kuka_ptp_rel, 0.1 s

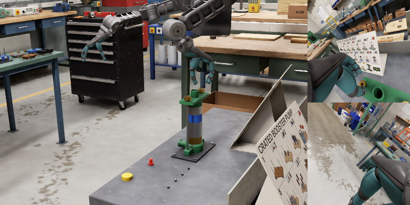R joints 68 44 -80 99 -138 66 -119, 612 -174 207, 0 0 -100, 100 0 0, 96, tips 15 -12 123, 21 106 124, 4 106 125, -13 107 122. L joints 49 124 -78 110 -74 99 3, 118 628 272, 0 0 -100, 95 31 0, 37, tips 15 -21 124, 23 -73 125, 6 -73 125, -10 -40 66. Torso joints 387. Base. Camera 336 2137 663, -2 -95 -30, -100 3 -2

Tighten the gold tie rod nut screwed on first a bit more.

L: PTP_REL {A1 -0.08, A2 -0.20, A3 -0.50, A4 0.06, A5 0.56, A6 -0.82, A7 1.65}
L: GRIP(37.3)
